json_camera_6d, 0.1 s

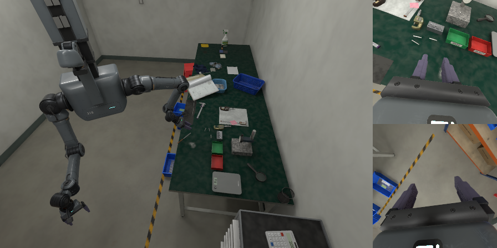R -646 557 1084, 8 74 66, -72 51 -48, 94. L 28 23 1612, 79 39 46, 5 71 -70, 37. Base. Camera 1346, -1 -69 -72
{"right": {"position": [-0.646, 0.557, 1.084], "rotation": [0.694, 0.434, -0.575, -0.715, 0.508, -0.480], "gripper": 0.094}, "left": {"position": [0.028, 0.023, 1.612], "rotation": [0.606, -0.578, -0.547, 0.053, 0.715, -0.698], "gripper": 0.037}, "base": [0.000, 0.000, 0.000]}

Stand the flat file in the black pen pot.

{"right": {"position": [-0.646, 0.557, 1.084], "rotation": [0.694, 0.434, -0.575, -0.715, 0.508, -0.480], "gripper": 0.094}, "left": {"position": [0.005, 0.044, 1.616], "rotation": [0.598, -0.644, -0.476, 0.213, 0.701, -0.681], "gripper": 0.039}, "base": [0.000, 0.000, 0.000]}
